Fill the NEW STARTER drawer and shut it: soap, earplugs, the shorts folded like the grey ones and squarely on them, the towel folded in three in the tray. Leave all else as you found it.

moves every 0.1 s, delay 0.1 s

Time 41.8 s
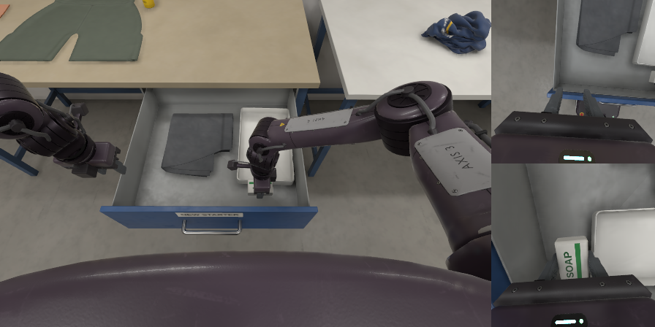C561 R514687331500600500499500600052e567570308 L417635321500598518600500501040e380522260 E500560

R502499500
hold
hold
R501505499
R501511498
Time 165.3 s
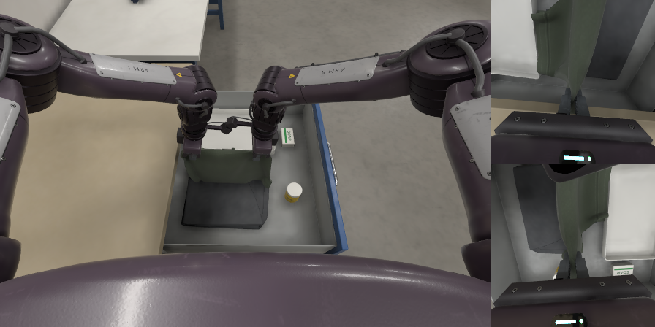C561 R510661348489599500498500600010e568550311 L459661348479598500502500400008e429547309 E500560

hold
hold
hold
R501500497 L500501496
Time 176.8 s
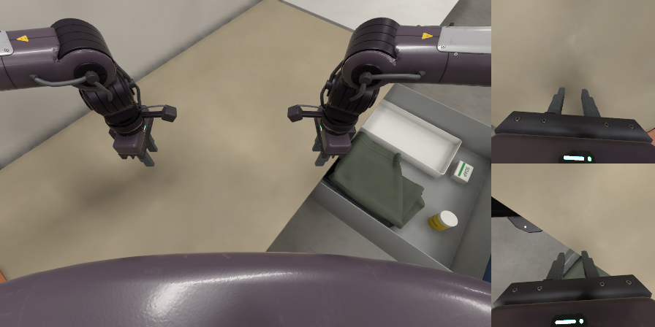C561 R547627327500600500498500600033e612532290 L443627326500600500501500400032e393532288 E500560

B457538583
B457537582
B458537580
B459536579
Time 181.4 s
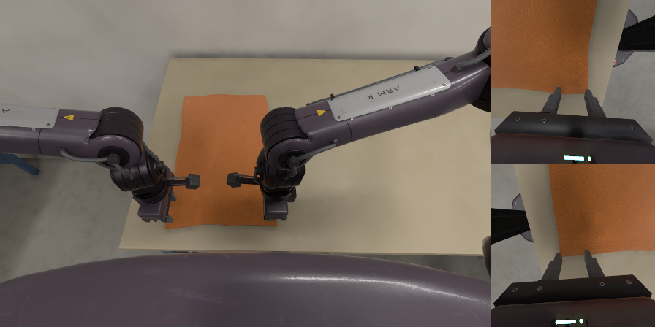C561 R517646300500600500500500600044e583545308 L454646298500600500500500400045e390541287 E500560

R500511499 L501511499e502510503
R500513499 L501513499e499517501
R500513499 L501513498e500515501
R499512499 L500513498e501509503
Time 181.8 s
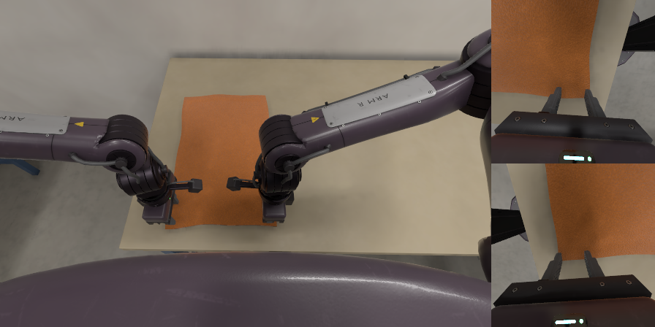C561 R517652300500600500500500600044e582548308 L454652298500600500500500400045e391546287 E500560

R500510499 L501510498e502506503
R501507499 L501507499e502503503
R501507498 L501506499
R500506499 L500506499
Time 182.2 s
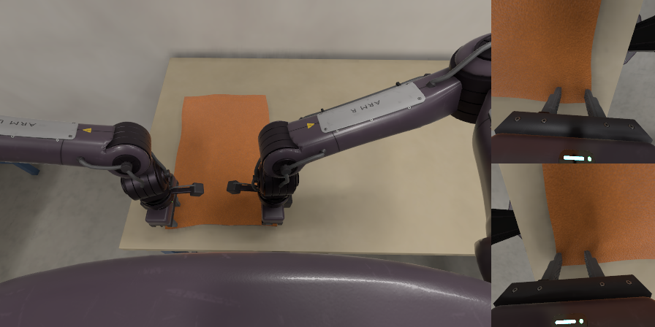C561 R517656300500600500500500600044e581550309 L454656298500600500500500400045e391548288 E500560

R500504499 L500505499500500500497
R501504499 L500504499500500500509
hold
hold
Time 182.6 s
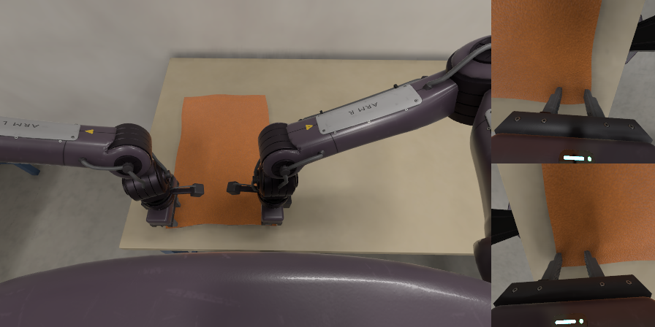C561 R517657300500600501500499600043e580551310 L454656299500600500500500400042e391549289 E500560

hold
hold
hold
hold
R500504499500500500495 L500504499500500500495
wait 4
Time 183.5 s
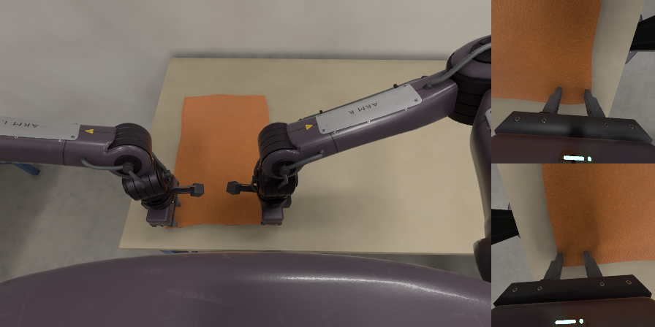C561 R517656300500600501500499600039e580551310 L454656299500600500500500400040e391549289 E500560

hold
R501504499499500500494 L500504499500500500494
hold
hold
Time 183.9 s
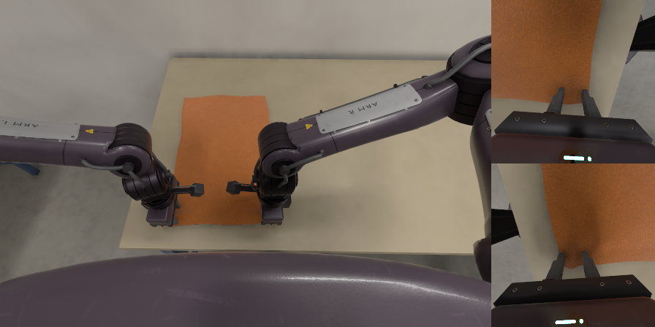C561 R517656300500600500500500600034e580551310 L454656299500600500500500400034e391549289 E500560

hold
R501504500500500500494 L500504498500500500493
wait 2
L500504499
R501504499500500500494 L500504499499499500494
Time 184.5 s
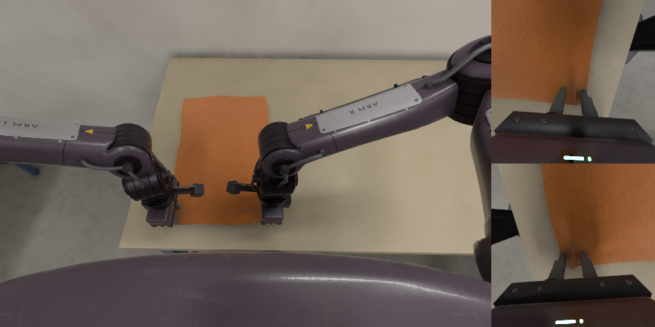C561 R516656300500600500500500600028e580551310 L454656299500600500499500400027e391549289 E500560

hold
L500504499500500500500
hold
R502504499500500500494 L500504499500500500494
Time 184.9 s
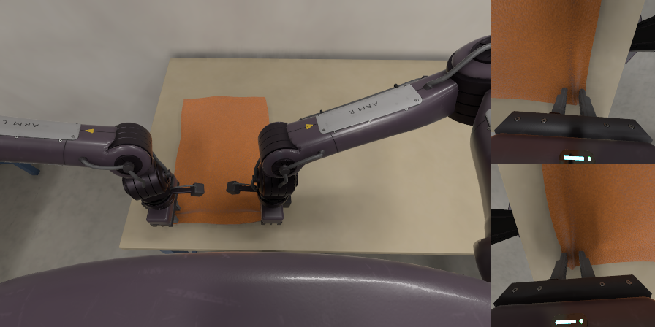C561 R516656300500600500500500600023e580551309 L454656299500600500500500400022e392549289 E500560

hold
hold
hold
R502503499499501500494 L500504499500500500494
hold
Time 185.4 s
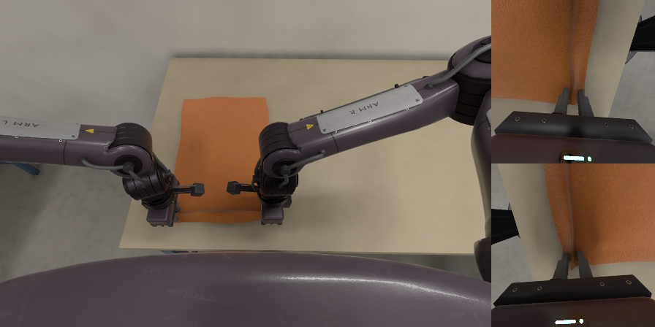C561 R517656300500600501500499600017e581551309 L454656299500600500500500400017e392549289 E500560

hold
hold
R501503499500500500495 L500503499500500500495
hold
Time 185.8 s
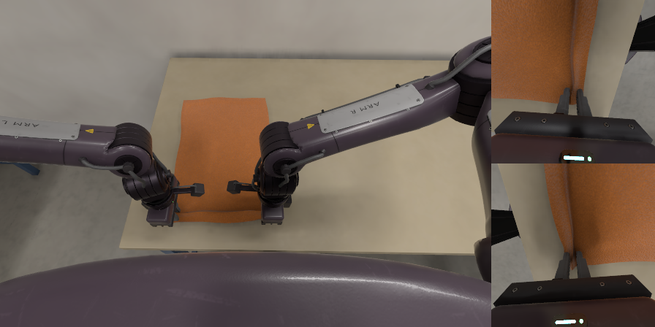C561 R517656300499600500500500600009e581551309 L454656299500600500500500400008e392549289 E500560

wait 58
R501501502 L500501502
R501498504 L500498504
R501494508499500499500 L500494508499499500500
R501490510 L500490510
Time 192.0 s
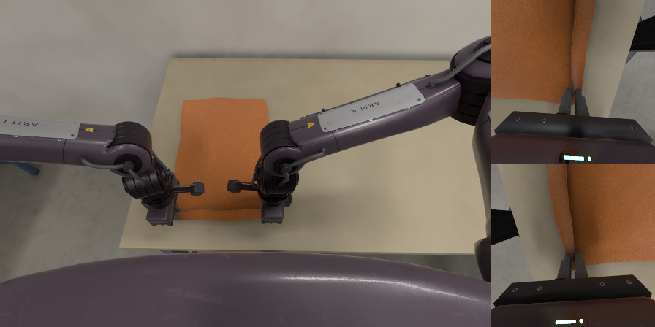C561 R517656301499600500500500600007e581551309 L454656299500600500499500400007e392549289 E500560

R501487511499500500500 L500487511499500500500
R502486511e502488499 L501486511
R501486512498500500500 L501486511499500500500
R501487512 L501486513498500500500
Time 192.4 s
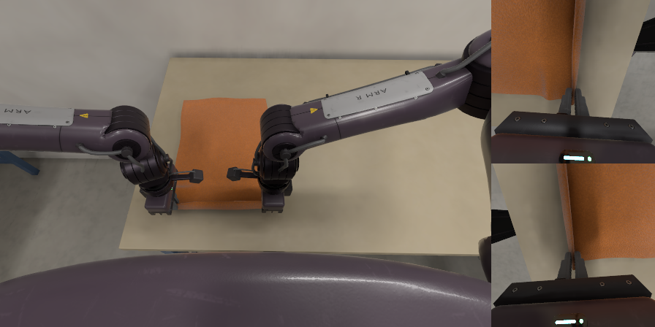C561 R517651306500600498500502600006e582547308 L454651304500600498500498400006e392546289 E500560

R501486513499500500500 L500486513
R501486513499500500500 L500486513499500500500
R501486513498500500500 L501486513498500501500
R501486512 L501486511
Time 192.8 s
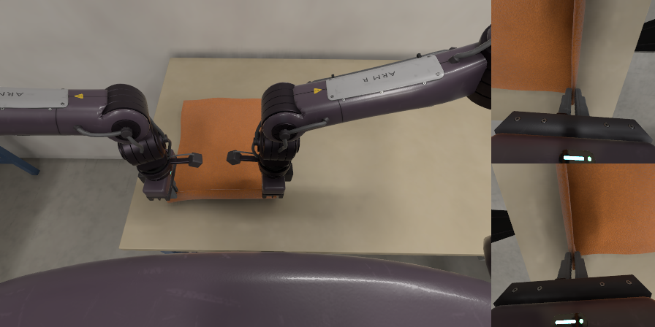C561 R517645312500600496500504600006e583543308 L454645310500600496500496400006e392543289 E500560

R501486512499500500500 L500486512499500500500
R501486512499500500500 L501486512499500500500
R501486513498500500500 L500487512498500500500e507491505
R501487513 L500487513
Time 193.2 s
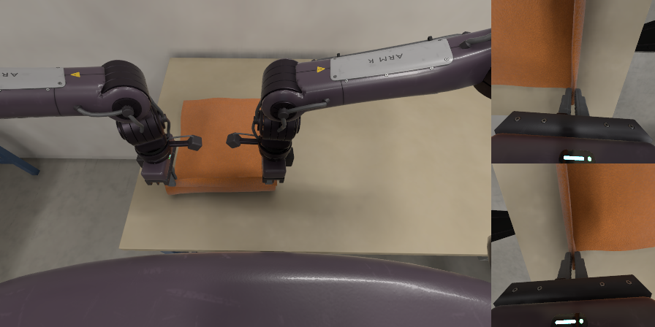C561 R517639318500600493500507600006e583540308 L454639316500600493500493400006e394540290 E500560

R501488513499500500500 L501487513499500500500
R501489513498500500500 L501488513498500500500
R500492514497500500500e491493502 L500492514497500501500e512490509
R500497515497500500500e487491503 L500497516497500501500e516488511
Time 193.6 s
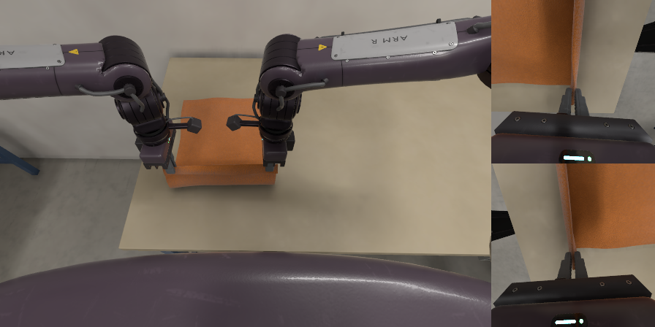C561 R517633324500600490500510600006e582537307 L454633322500600490500490400006e396537292 E500560

R501503515497500500500e485493503 L501502515497500500500e516495512
R501507514496500500500e486499504 L501506514497500500500e516503512
R501509512496500500500e486505504 L500509512496500500500e515505512
R501511511497500500500 L500511510496500500500
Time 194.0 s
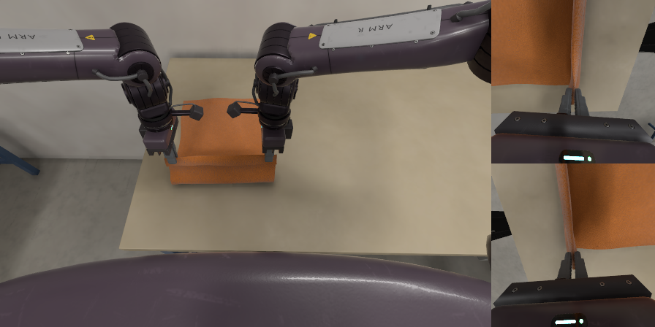C561 R517634331500599485500515599006e576535308 L454634329500599485500485401006e402534296 E500560

R501511511497500500500 L500511510497500500500
R501511510497500500500 L501511510497500500500
R501511510497500500500 L501511510497500500500
R501511510497500500500 L500511511497500500500
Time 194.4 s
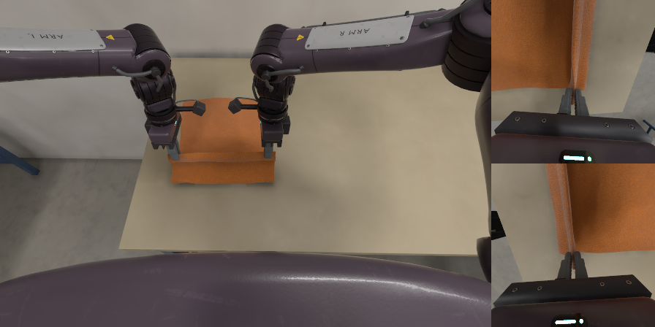C561 R517639336500598480500520598006e571538310 L454639334500598479500479402006e408537300 E500560

R501511510497500500500 L500511510497500500500
R501510511497500500500 L500511510497500501500
R501510510496500500500 L500510510497500501500
R501511510496500500500 L501510510497500500500
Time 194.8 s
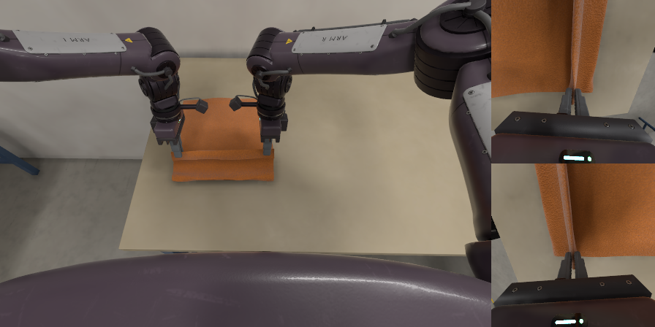C561 R517644342500597474500526597006e564542311 L454645340500597474500474403006e415541304 E500560

R501511510497500500500 L501511510497500500500
R501511510497500500500 L500510510497500500500
R502510508497500500500 L500509509497500500500
R501507507498500500500 L500508507497500500500
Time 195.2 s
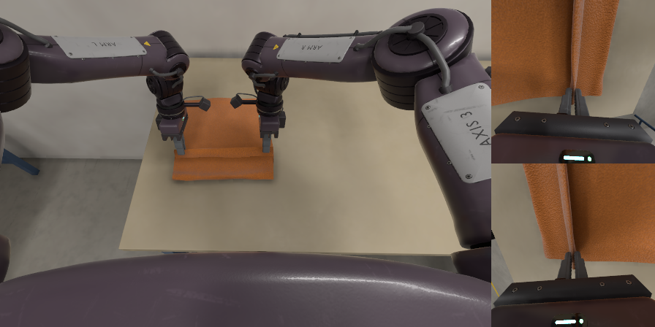C561 R517650347500595468500532595006e554548311 L454649345500595469500469405006e424545308 E500560

R501505505499500500500 L501505504
R501503502 L501503503
R501501499 L500501500500500501500
R501500498500500500500
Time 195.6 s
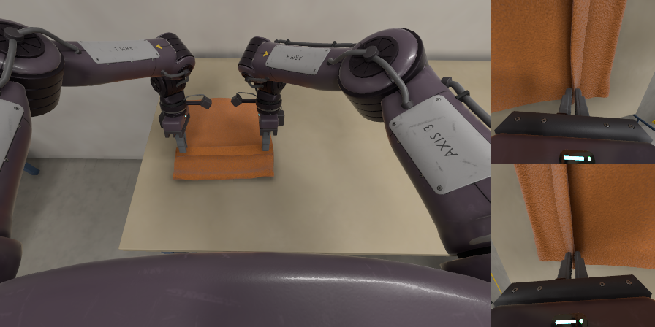C561 R517652350500594466500534594006e547552310 L454652348500594466500466406006e430549309 E500560

L501499499500500500500
hold
hold
hold
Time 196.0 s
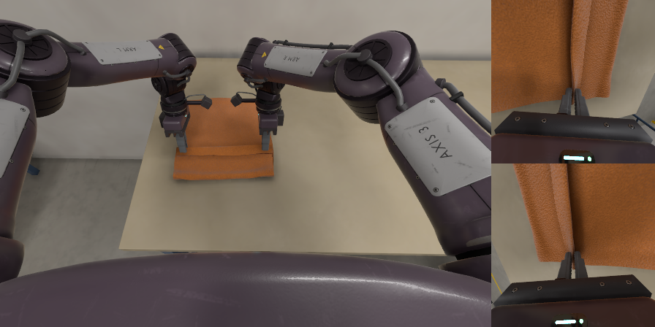C561 R517653350500594466500534594006e546553310 L454653348500594466500466406006e431549310 E500560

hold
R502499496 L500499497
R503498495 L500499496
hold
R502499497
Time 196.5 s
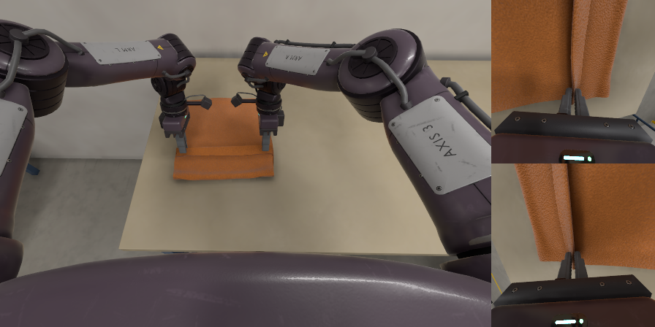C561 R517652350500594466500534594006e547553311 L454653348500594466500466406006e430549310 E500560

hold
hold
R501499497500500500524 L500499498500500500524
hold
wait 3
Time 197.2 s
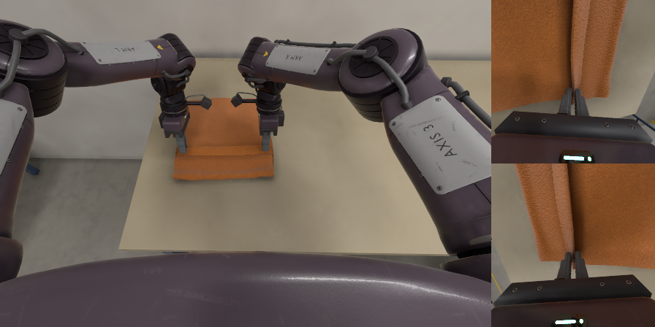C561 R517652350500594466500534594014e547552311 L454652348500594466500466406006e430549310 E500560

hold
hold
hold
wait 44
R502499500503500500500 L501498501503500500500
